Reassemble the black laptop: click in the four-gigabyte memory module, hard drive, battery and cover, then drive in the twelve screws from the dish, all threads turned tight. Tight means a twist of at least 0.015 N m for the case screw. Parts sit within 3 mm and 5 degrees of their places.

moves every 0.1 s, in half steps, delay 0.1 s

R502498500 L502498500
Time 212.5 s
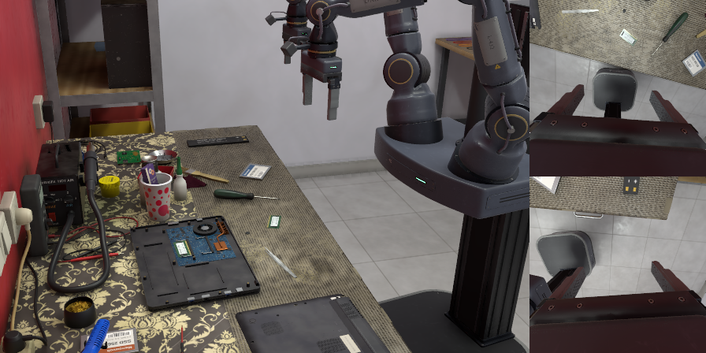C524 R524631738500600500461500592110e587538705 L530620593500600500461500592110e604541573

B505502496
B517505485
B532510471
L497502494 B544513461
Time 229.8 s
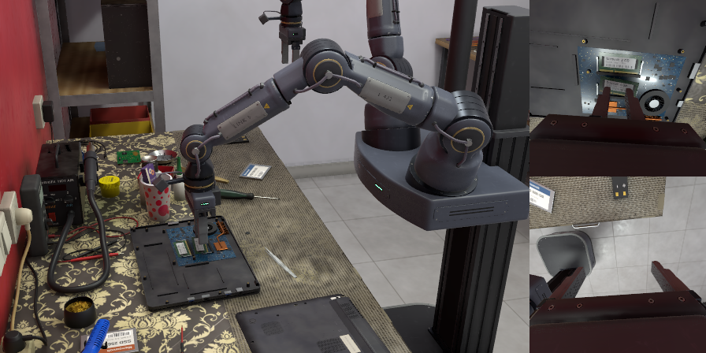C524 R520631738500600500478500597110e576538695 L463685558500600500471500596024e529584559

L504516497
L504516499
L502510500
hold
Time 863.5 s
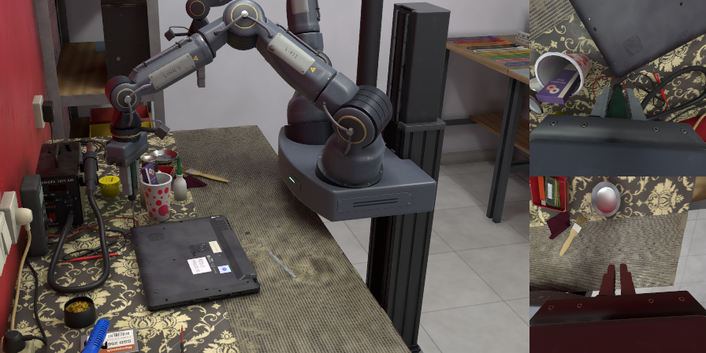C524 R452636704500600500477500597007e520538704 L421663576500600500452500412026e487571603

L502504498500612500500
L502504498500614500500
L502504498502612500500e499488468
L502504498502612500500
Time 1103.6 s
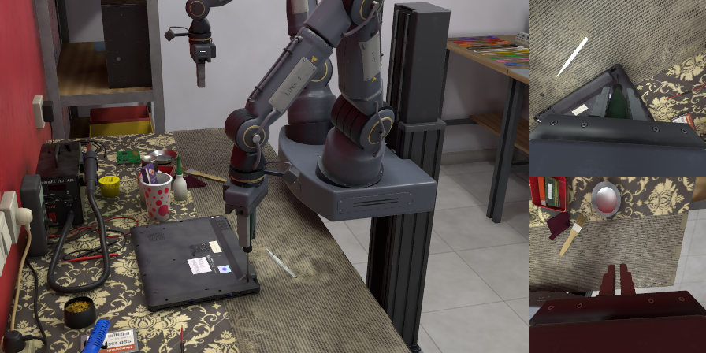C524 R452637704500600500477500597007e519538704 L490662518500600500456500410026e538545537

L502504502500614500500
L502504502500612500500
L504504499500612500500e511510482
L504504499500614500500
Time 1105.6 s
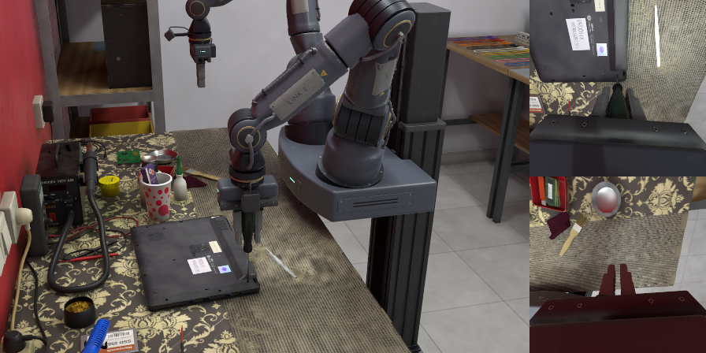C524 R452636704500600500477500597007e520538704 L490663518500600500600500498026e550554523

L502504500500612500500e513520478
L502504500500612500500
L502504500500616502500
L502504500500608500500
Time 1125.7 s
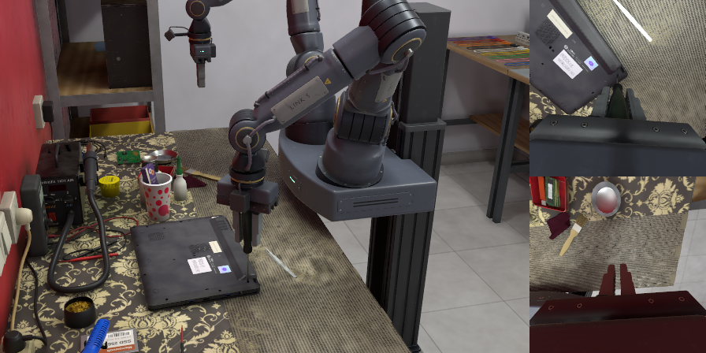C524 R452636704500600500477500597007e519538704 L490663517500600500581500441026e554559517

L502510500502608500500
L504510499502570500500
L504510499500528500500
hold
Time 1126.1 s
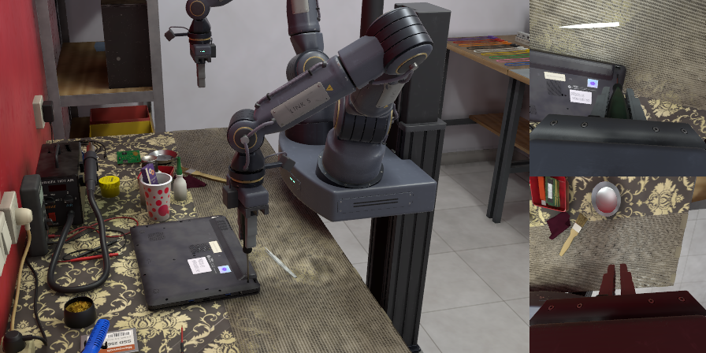C524 R452636704500600500477500597007e520538704 L490663517500600500534500406026e556562515

hold
L504498499
L502486500500496500500
L495476505500470500500
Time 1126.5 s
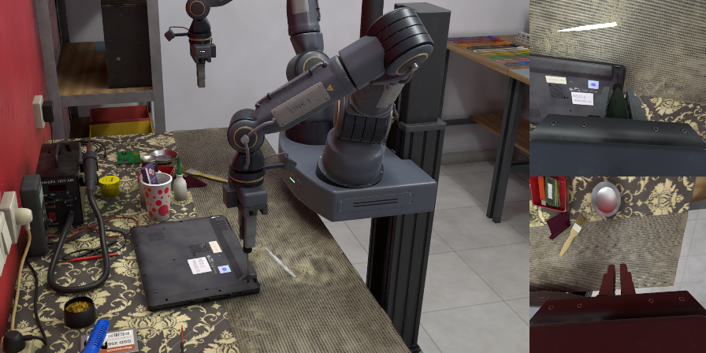C524 R452636704500600500477500597007e520538704 L490663517500600500532500405026e556562515

L487470510500438500500
L480478513500412500500e480482515
L476488514500398500500e475490510
L474494514500392500500e469490509
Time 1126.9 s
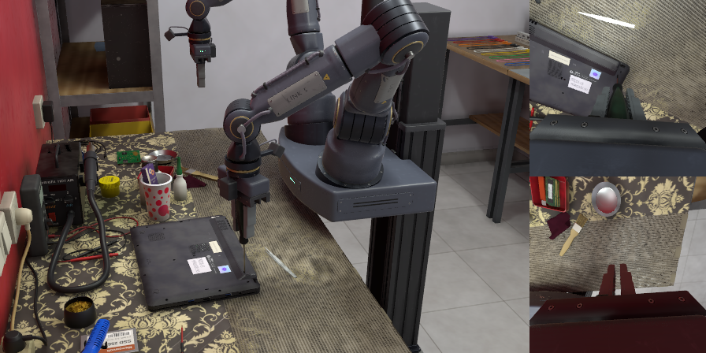C524 R452636704500600500477500597007e520538704 L487658519500600500574500433026e552558519

L474494514500392500500e469490511
L474496514498388500500e469492511
L476498516498390500500e471494511
L476498516500392500500e471494509
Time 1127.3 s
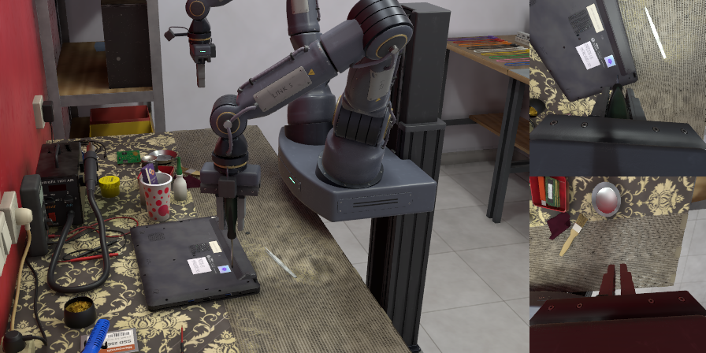C524 R452636704500600500477500597007e520538704 L481657523500600500600500508026e546556521

L474498514500392500500e469494509
L474498514500388500500e469496511
L474498516500390500500e471496511
L474498516500390500500e469496511
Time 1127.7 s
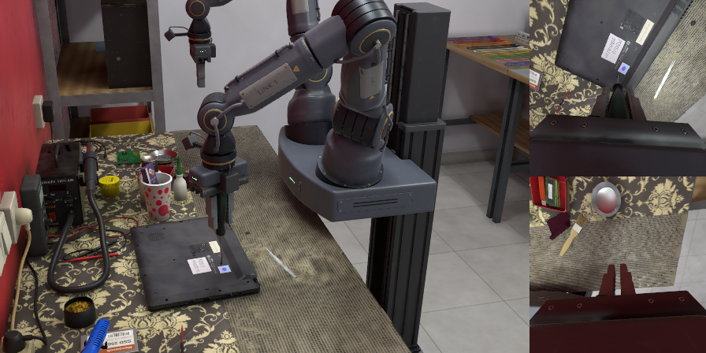C524 R452636704500600500477500597007e520538704 L475657526501600500563499578026e539555524

L474500514500392500500e469496511
L476500514500392500500e472498513
L474498516498388500500e470498515
L474498516498392500500
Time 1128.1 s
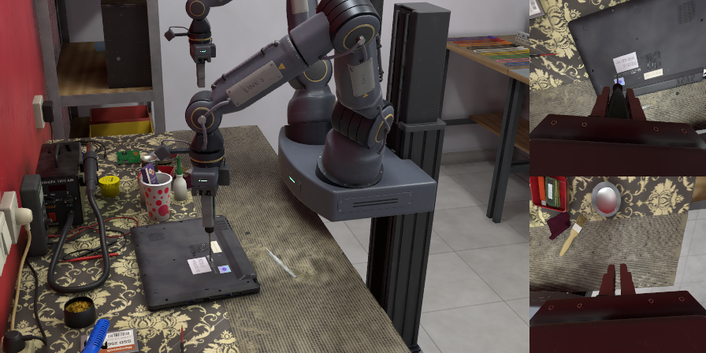C524 R452637704500600500477500597007e520538704 L469657529501600500486500599026e533554527

L474498514500390502500
L474498514500390502500
L474500514500390500500
L474500514500392500500
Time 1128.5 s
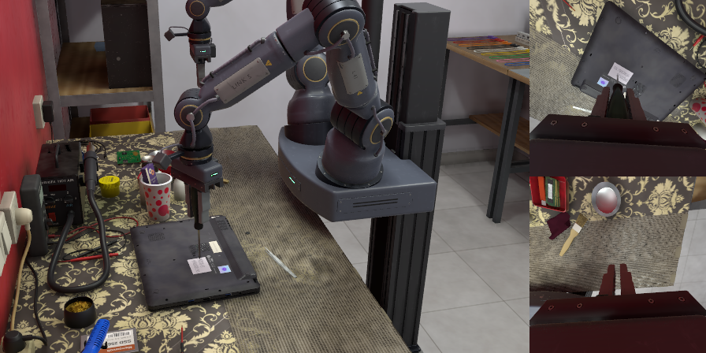C524 R452636704500600500477500597007e520538704 L463657532500600500418500558026e526553531

L474498514500390500500e472500517
L474498514500390500500e472500517
L476500514500390500500e471500521
L474498514498390500500e472498525
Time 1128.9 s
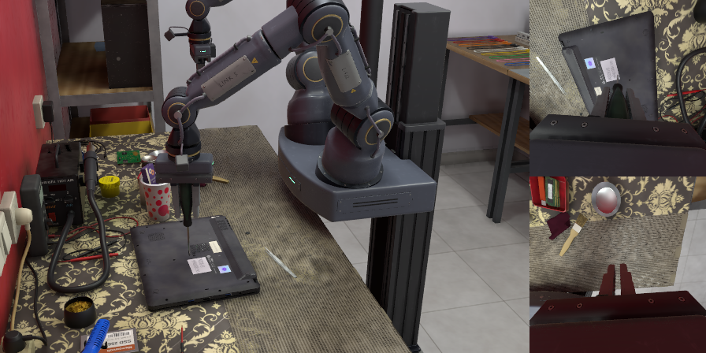C524 R452636704500600500477500597007e520538704 L457657535500600500402501479026e520553535

L476498514498394500500e474498525
L478498514500398502500
L479498510500412502500
L489498506500446500500
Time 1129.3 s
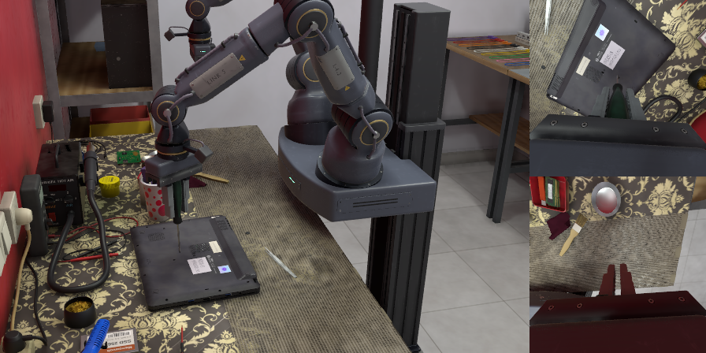C524 R452636704500600500477500597007e520538704 L452657538500600500444500417026e515553541

L498500502500482500500
hold
hold
L502498500500500500500
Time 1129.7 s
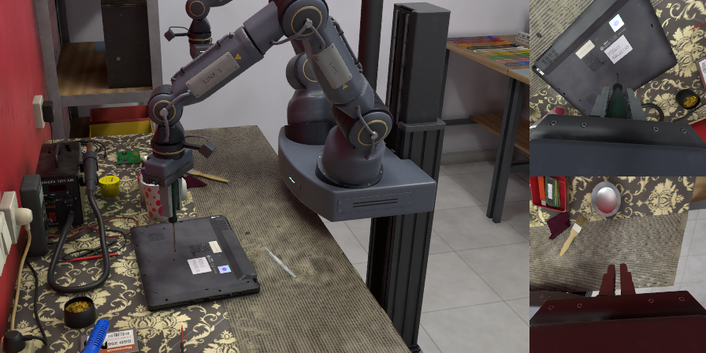C524 R452636704500600500477500597007e520538704 L451657539500600500458500409026e514553541

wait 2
L500510502500506500500
L497520505500514500500
L496522503500516500500
L498518500500516500500
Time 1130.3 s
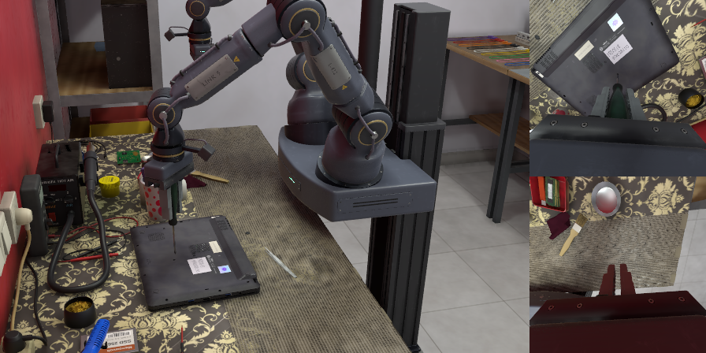C524 R452636704500600500477500597007e520538704 L450660539500600500452500412026e512554541

L500512500500510500500
L502510502498512500500
L502506502500546500500
L502506500500586500500e506514475
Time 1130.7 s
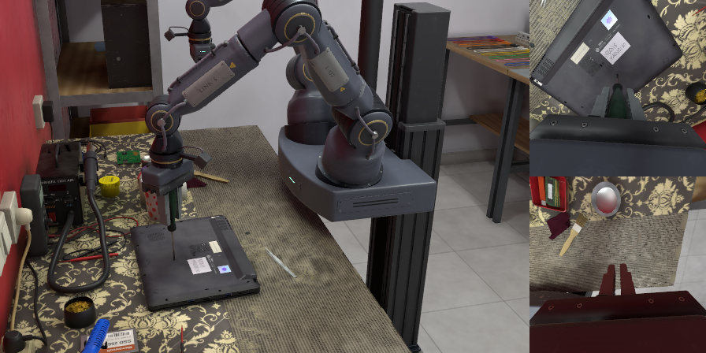C524 R452636704500600500477500597007e520538704 L450663539500600499442500419026e511555540

L504506499502606500500
L504506499502610500500
L504506501500610500500
L504506501500612500500
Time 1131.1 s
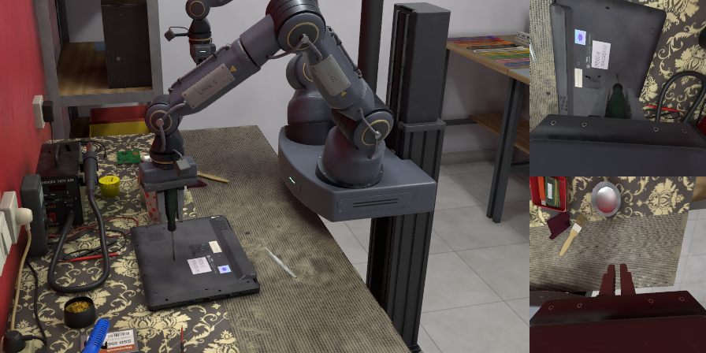C524 R452637704500600500477500597007e520538704 L450663539500600500402500482026e513558534

L504506499500610500500e507518468
L504506499502612500500
L504506499502610500500
L504506499500612500500
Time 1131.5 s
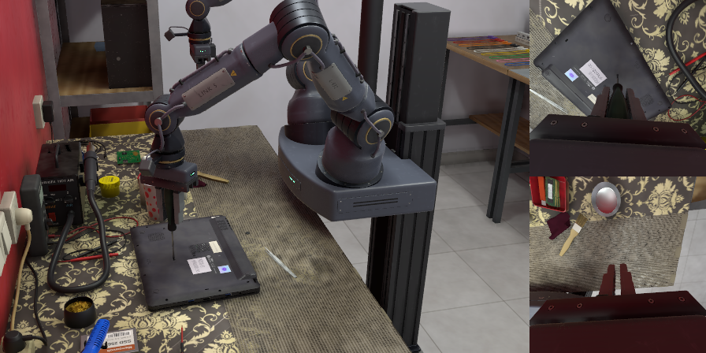C524 R452636704500600500477500597007e520538704 L450663539500600500413500550026e514560530

L504506499500608500500
L504506499500610500500e506524473
L504506499500612500500
L504506497500612500500
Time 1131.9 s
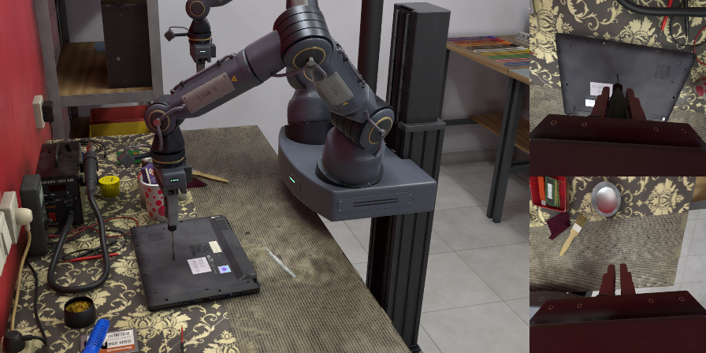C524 R452637704500600500477500597007e520538704 L450663539500600500487500599026e516565524

L504506497500610500500
L504506497500610500500e504526475
L504506497500610500500
L504506497500610500500
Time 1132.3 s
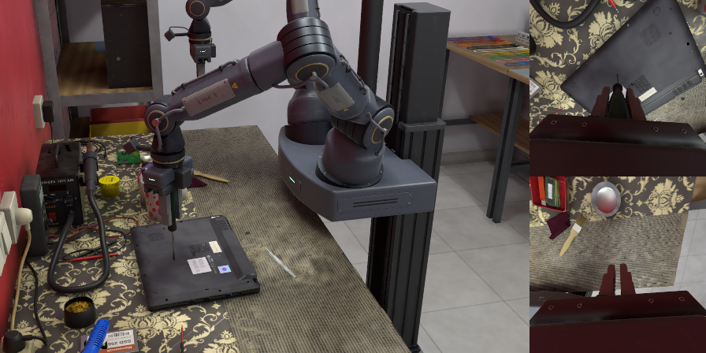C524 R452636704500600500477500597007e520538704 L450663539500600500563500578026e517569519

L502506500498612500500e503526479
L502506500498610500500
L502506498500608500500
L502506498500610500500
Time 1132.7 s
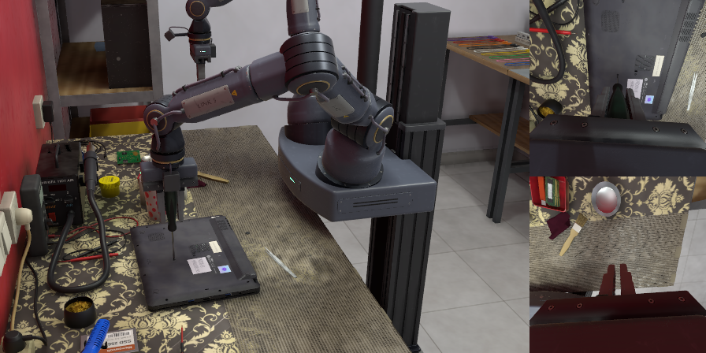C524 R452636704500600500477500597007e520538704 L450663539500600500600500507026e518574515

L502506500500612500500e503530479
L502506500500610500500
L502506500500610500500
L502506500500612500500e503526483
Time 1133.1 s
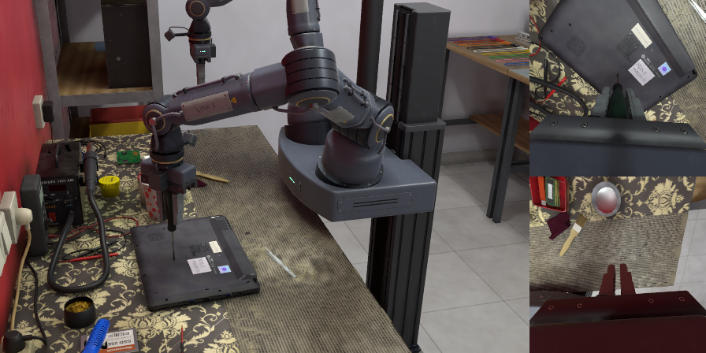C524 R452636704500600500477500597007e520538704 L450663539500600500573500432026e518579512

L502506500500610500500
L502506500502602500500
L504506499500566500500
L504506499500524500500
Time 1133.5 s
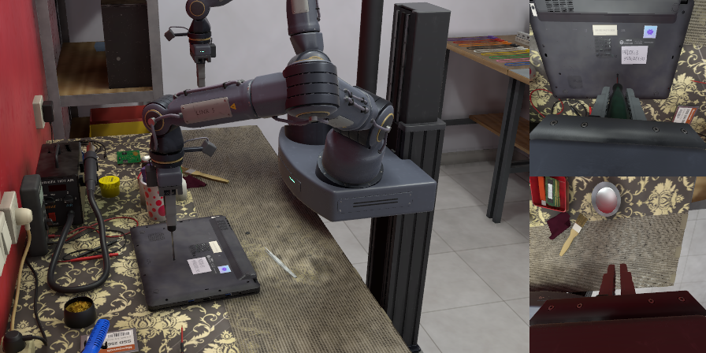C524 R452636704500600500477500597007e520538704 L449663539500600500507500400026e519583510

hold
L504506499500500500500
hold
L502504500
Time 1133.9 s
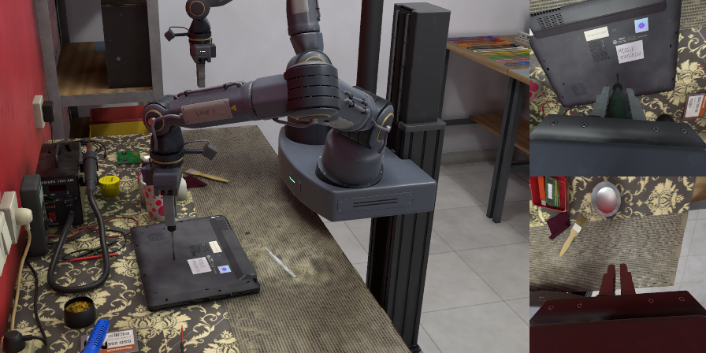C524 R452636704500600500477500597007e520538704 L450663539500600500502500400026e519583510

L502498500e499508496
L502494500500492500500
L504492499500454500500
L504494499500414500500
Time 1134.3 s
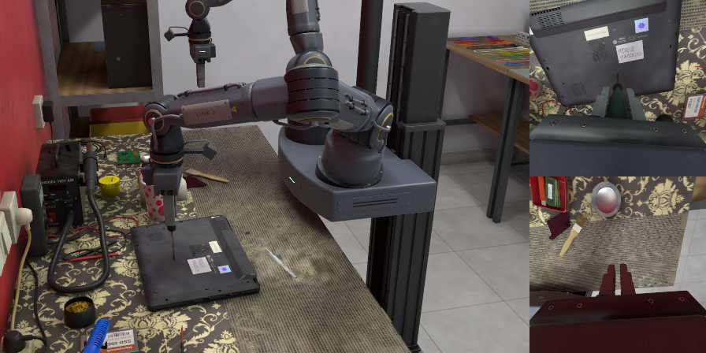C524 R452636704500600500477500597007e520538704 L450662539500600500509500400026e519582510

L502498502500398500500
L502498500500392500500e496480513
L502498500500390500500
L502498500500392500500
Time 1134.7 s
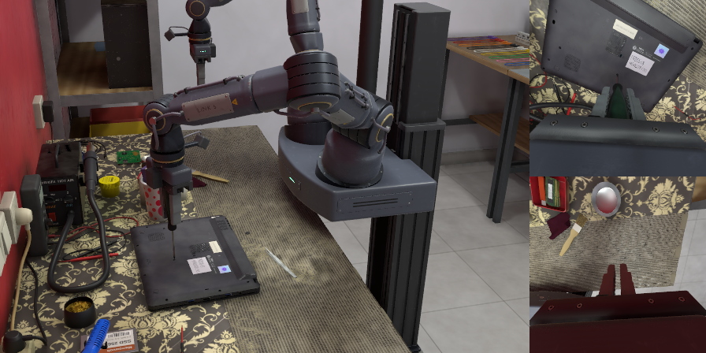C524 R452636704500600500477500597007e520538704 L450662539500600500576500434026e519577513

L502498502500390500500e496480515
L502498502498392500500
L504498501500392500500
L502498502500392500500
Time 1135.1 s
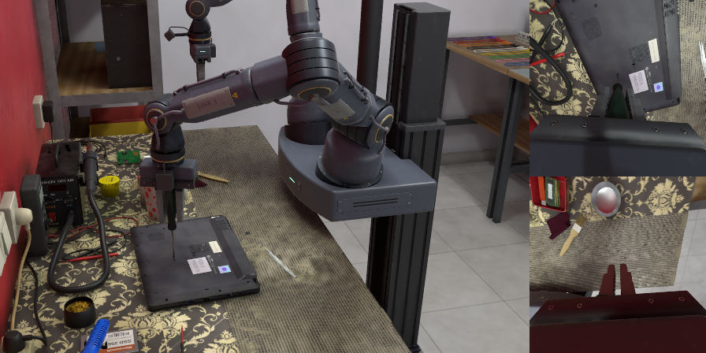C524 R452636704500600500477500597007e520538704 L450662539500600500600500510026e518572517

L502498502500390500500e495484517
L502498500500392500500
L502498502500390500500
L502498502500392500500
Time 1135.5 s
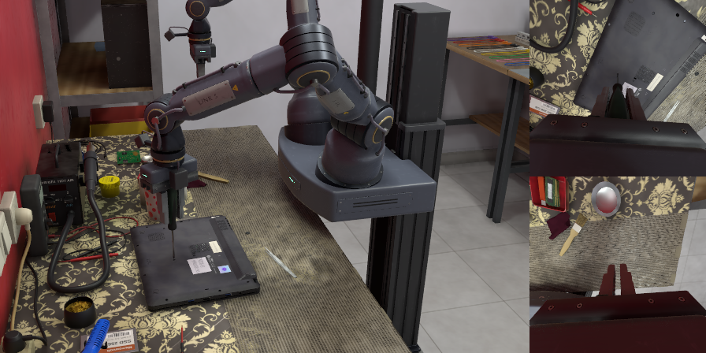C524 R452636704500600500477500597007e520538704 L450662539500600500561500579026e517567521

L502498502500392500500e493484517
L500498502500392500500
L500498500500392500500
L502498500500392500500
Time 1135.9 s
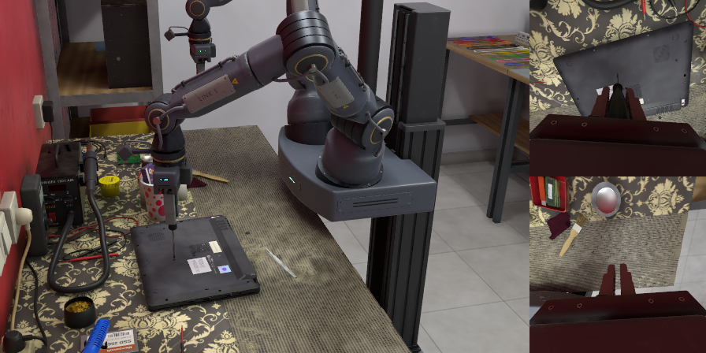C524 R452636704500600500477500597007e520538704 L450662539500600500485500599026e516563525

L502498502500390500500e493486519
L502498502500390500500
L500498500500390500500
L500498500500394500500
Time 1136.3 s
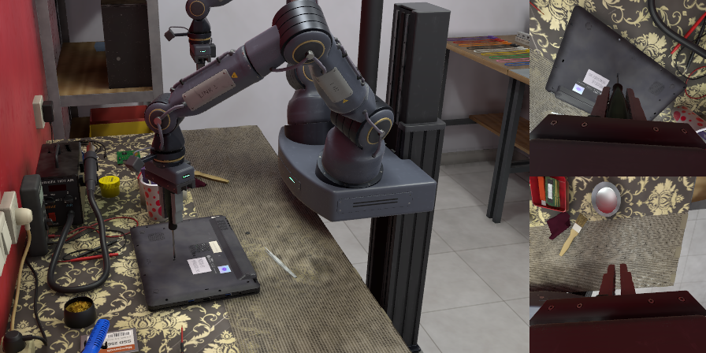C524 R452636704500600500477500597007e520538704 L450662539500600500417500556026e515560530

L500498500498390500500e491488522
L502498500498390500500
L502500500500390500500
L500498500500390502500
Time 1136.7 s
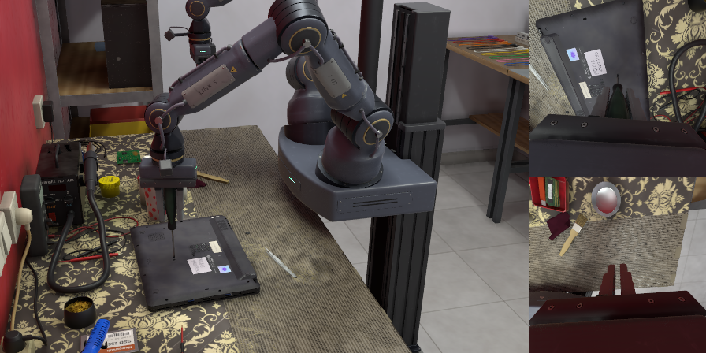C524 R452636704500600500477500597007e520538704 L450662539500600500401500489026e513558534

L500498500500390500500
L502498500500400500500e493494519
L502502498498438500500
L502506498498478500500
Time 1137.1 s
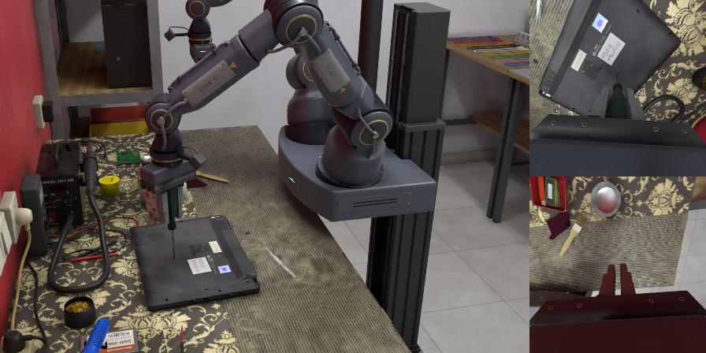C524 R452637704500600500477500597007e520538704 L450662539500600500444500417026e511555540

L502506502
L502504502500508500500
L504504501502546500500
L504504501502588500500
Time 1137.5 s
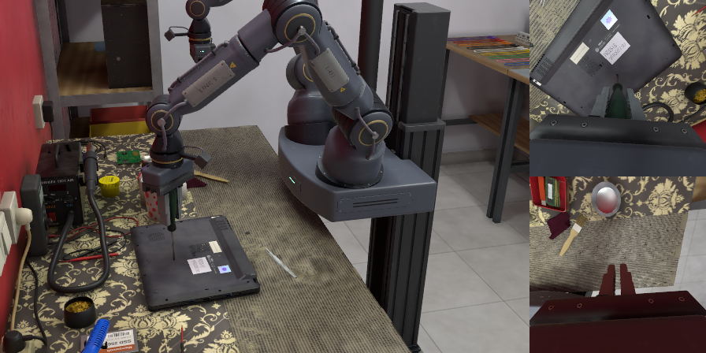C524 R452636704500600500477500597007e520538704 L449663539500600499446499416026e511555540

L504506501502606500500
L504506501502612498500e505518467
L504506501500612498500
L504506501502610500500
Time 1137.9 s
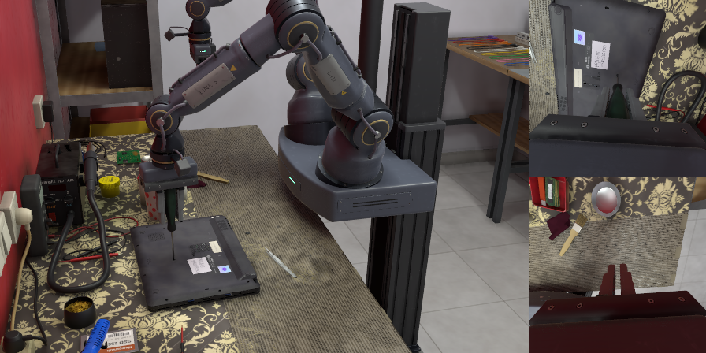C524 R452636704500600500477500597007e520538704 L449663539500600499402500481026e513558534

L504506499502612500500
L504506499500610498500e505522471
L504504499500612498500
L506504499500610500500
